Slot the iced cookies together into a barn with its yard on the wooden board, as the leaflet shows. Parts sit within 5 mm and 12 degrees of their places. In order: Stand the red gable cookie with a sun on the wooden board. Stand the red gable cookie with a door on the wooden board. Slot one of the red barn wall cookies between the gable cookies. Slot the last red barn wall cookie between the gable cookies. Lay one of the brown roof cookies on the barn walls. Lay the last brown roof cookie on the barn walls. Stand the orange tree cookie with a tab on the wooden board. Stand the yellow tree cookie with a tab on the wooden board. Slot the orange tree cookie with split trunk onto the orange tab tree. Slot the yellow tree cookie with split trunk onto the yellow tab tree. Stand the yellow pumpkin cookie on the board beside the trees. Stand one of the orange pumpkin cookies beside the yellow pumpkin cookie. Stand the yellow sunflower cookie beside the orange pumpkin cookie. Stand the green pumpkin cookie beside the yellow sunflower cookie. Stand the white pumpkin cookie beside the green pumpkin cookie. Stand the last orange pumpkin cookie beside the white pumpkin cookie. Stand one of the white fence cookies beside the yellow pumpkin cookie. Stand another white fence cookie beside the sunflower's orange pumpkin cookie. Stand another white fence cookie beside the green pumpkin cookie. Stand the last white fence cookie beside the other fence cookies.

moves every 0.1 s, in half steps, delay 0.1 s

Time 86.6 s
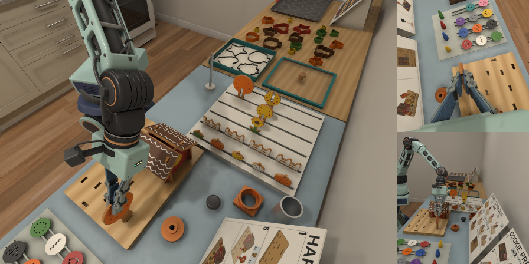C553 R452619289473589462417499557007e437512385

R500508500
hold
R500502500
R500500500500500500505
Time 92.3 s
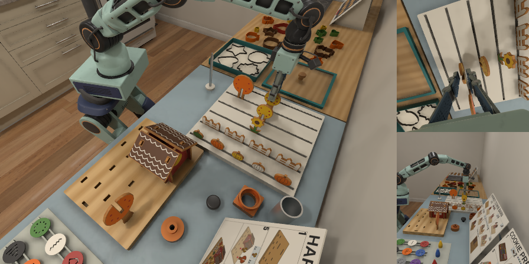C553 R571627392500600500443500418022e485540396

hold
R500500500502500499485
hold
hold
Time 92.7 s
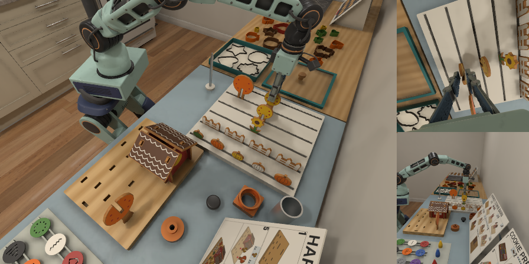C553 R571628392500600501443501418015e484540396

hold
hold
hold
R500484500
R499466498
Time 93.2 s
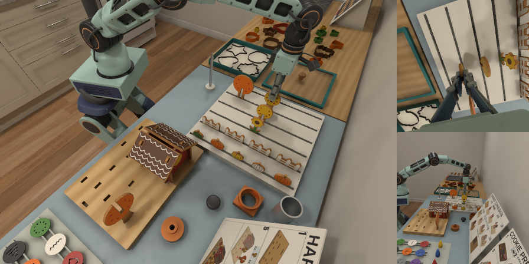C553 R571627392500600501443501418007e484540395

R497446499
R493432497501502502500
R478420487501508502500
R461414474498514501500
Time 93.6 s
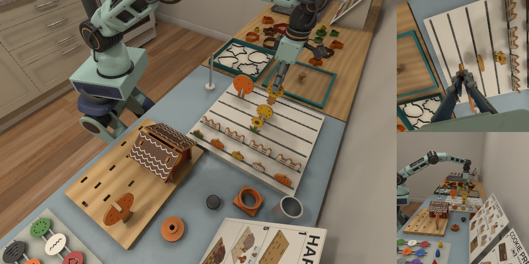C553 R570615391500600501442501418007e483537397

R438424460498522501500
R425442454501528502500
R416460446501532502500
R412472444501532502500
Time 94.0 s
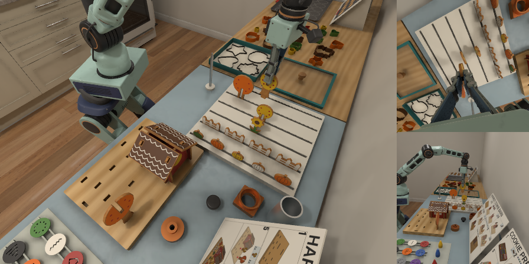C553 R558601384500600501431501428007e471525396

R409482443501532502500
R408488441501534502500
R408490441501534502500e432464499
R408490441499534503500
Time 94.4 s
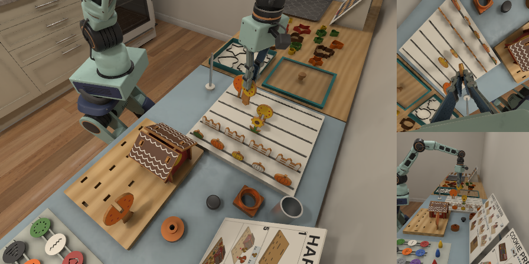C553 R536596370500600501413501450007e455514395

R411490442498532501500
R409490443500534500500
R406488442501534502500
R408490441499534503500
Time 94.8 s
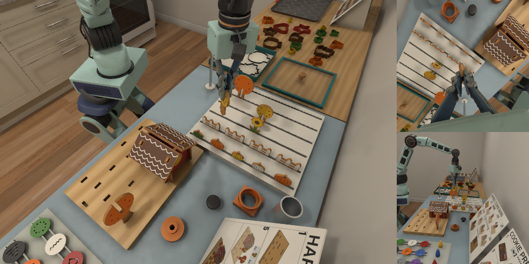C553 R516594357501600501404501474007e441507398

R410490440499534503500
R408488441501534502500
R406490442500532500500
R406490442498534501500
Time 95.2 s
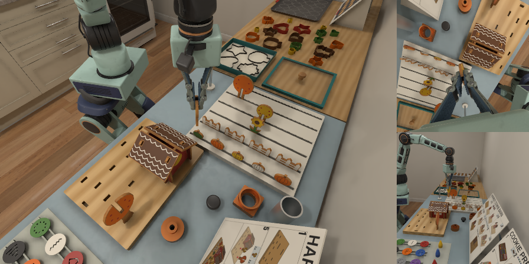C553 R499592346500600501400500495007e433504401

R406488442499534503500
R411490442501534502500
R411492442500532500500
R413496445498532501500
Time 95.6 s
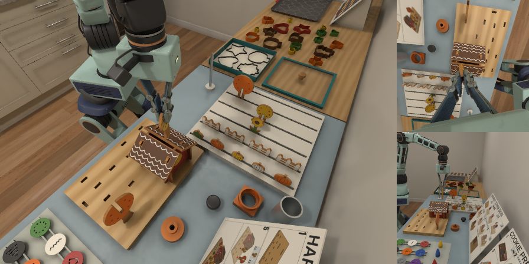C553 R479590333501600501402500521007e427502402

R419506448498530501500e481504484
R427518453501526502500
R435532458501524502500
R444542466498520501500
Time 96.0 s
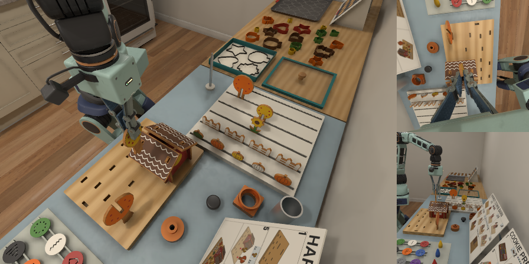C553 R459592321501600501410500544007e423503399

R457552472498516501500
R469554479498512501500
R476558484500508500500
R482556490500506500500
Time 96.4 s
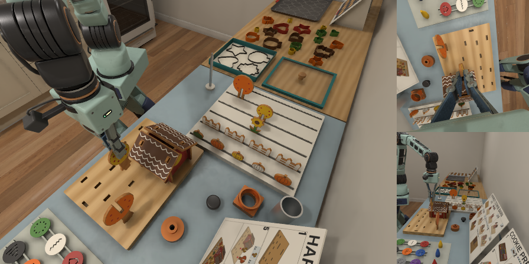C553 R451603315500600501416500554007e422505394

R489556493
R494552494498502501500
R496544498498502501500
R497538499
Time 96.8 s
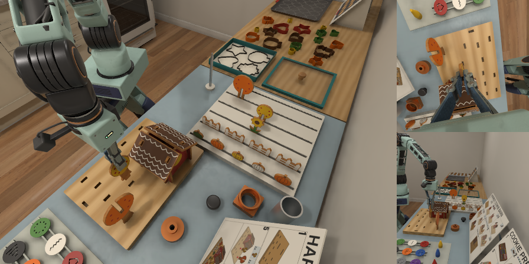C553 R448615314500600501417500556007e422507389

R497532499
R499528498
R500520500
R500514500
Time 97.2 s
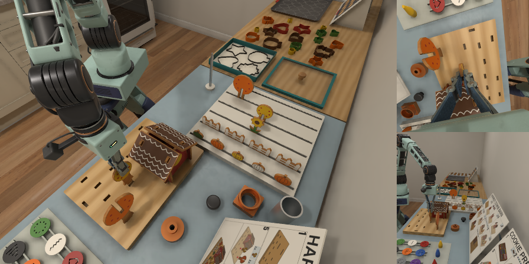C553 R448621313500600501417500556007e423509386

hold
R500502500
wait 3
R501500502
R502502503
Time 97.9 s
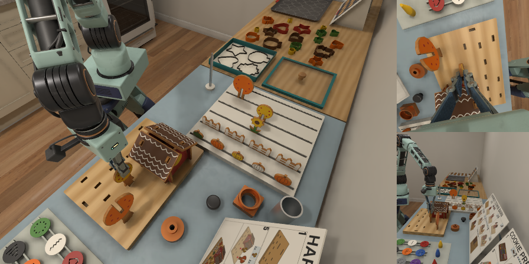C553 R448623313500600500417500556007e423509386

R504506502
R503508501
R500510500
R500510500
